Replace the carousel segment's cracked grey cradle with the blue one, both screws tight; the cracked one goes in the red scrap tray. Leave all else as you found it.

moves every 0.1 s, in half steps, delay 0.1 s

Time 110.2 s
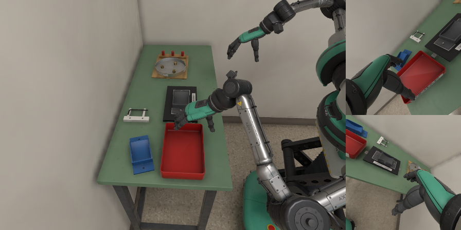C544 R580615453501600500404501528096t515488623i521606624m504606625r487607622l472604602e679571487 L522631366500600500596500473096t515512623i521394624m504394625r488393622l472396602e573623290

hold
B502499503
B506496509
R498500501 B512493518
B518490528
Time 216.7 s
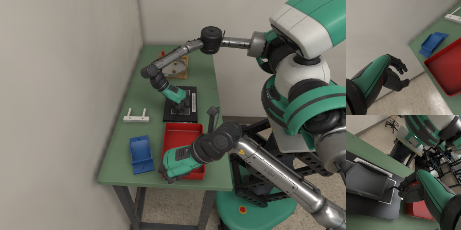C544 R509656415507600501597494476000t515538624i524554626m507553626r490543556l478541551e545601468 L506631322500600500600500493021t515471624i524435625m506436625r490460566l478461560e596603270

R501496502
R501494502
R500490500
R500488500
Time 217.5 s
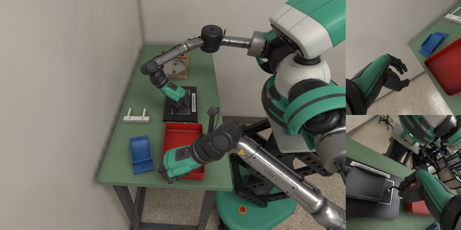C544 R508654416507600501593494463000t516538624i524554626m507553626r490543556l478541551e545601471 L506631321500600500600500493021t515471624i524435625m506436625r490460566l478461560e596603270

R485492519500612500500e546488609
R489492523497616499500e564486618
R494492525498618501500e578482615
R500494527498616501500e585474601
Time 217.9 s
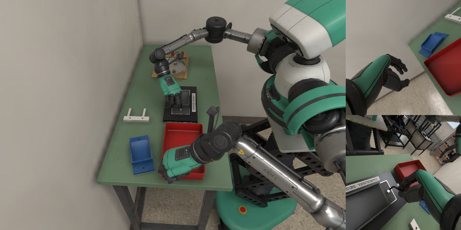C544 R505652419505600497540495409000t516538624i524554626m507553626r490543556l478541551e555598492 L505631322500600500600500493021t515471624i524435625m506436625r490460566l478461560e596603270

R507494523498604501500e577466576
R511496517496590502500e566458553
R511498514498580501500e552450530
R513498514500574500500
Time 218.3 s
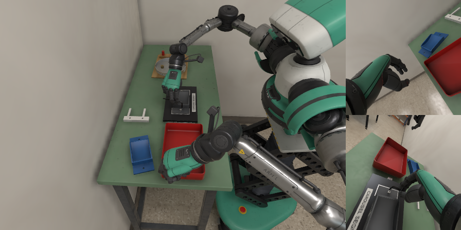C544 R505652424500600494465495407000t516538624i524554626m507553626r490543556l478541551e570591508 L506631322500600500600500493021t515471624i524435625m506436625r490460566l478461560e596603270

R516500510499568498500
R517502507499564498500e520484508
R517502507500566500500e509520514
R518500509500578500500e495534509
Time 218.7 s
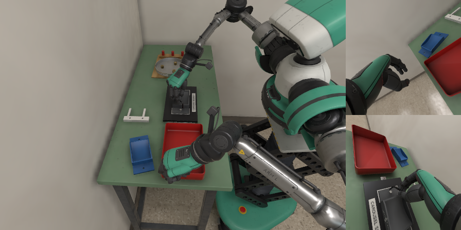C544 R508652427498600494423495436000t516538624i524554626m507553626r490543556l478541551e577582510 L506631322500600500600500493021t515471624i524435625m506436625r490460566l478461560e596603270

R519496506500588500500e476522492
R523498502500596500500e454496465
R529500495500606500500e430472429
R531502490502614499500e413472402
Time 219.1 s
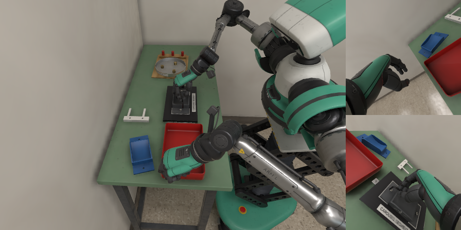C544 R513652428495600496400494493000t516538624i524554626m507553626r490543556l478541551e573586509 L506631322500600500600500493021t515471624i524435625m506436625r490460566l478461560e596603270

R530500483504618498500e409478382
R527500478503618496500e421480369
R526504472502618495500e445458358
R520498473503602496500e476436372
